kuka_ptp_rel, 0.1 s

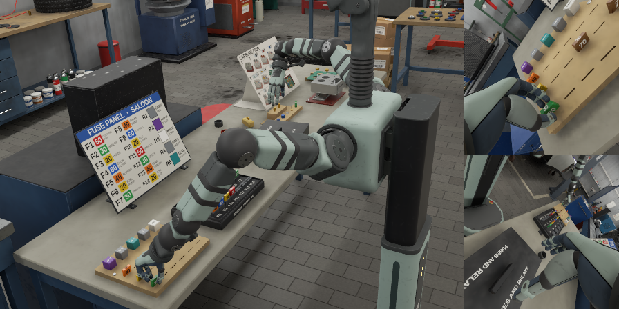R joints 123 40 11 45 4 -96 -125, 520 -426 196, 0 0 -100, -14 99 0, 81, tips 13 -10 103, 18 89 104, 3 90 105, -11 90 102. L joints 146 55 -31 96 -14 -5 -57, 433 528 20, 0 0 -100, -100 -2 0, 20, tips 12 -23 105, 20 -55 105, 5 -55 105, -8 -34 55. Torso joints 721. Base. Camera -356 1321 920, 48 -75 -44, -86 -51 -6

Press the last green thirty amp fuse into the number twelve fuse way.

; hold
